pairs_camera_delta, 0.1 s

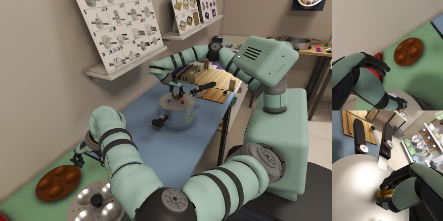R 57 -77 1047, 5 83 56, 99 -12 9, 15, tips 11 26 104, 20 52 105, 5 54 105. L -235 169 609, 5 83 56, 99 1 -10, 59, tips 12 -4 104, 18 -75 105, 3 -76 105. Base. Camera 685, -5 -83 -56

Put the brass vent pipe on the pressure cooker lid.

R: position x=+0 y=+0 z=+1 rotation rx=+1.5 ry=+21.2 rz=+14.0 grip=-14 thumb thumb_x=+3 thumb_y=+12 thumb_z=-4 index index_x=-1 index_y=-8 index_z=-3 middle middle_x=+0 middle_y=-7 middle_z=-3 | L: position x=+0 y=+0 z=+0 rotation rx=-0.1 ry=+0.0 rz=+0.0 grip=+1 thumb thumb_x=+0 thumb_y=+0 thumb_z=+0 index index_x=+0 index_y=+0 index_z=+0 middle middle_x=+0 middle_y=+0 middle_z=+0 | base forward=+0 left=+0 turn_left=+0.0
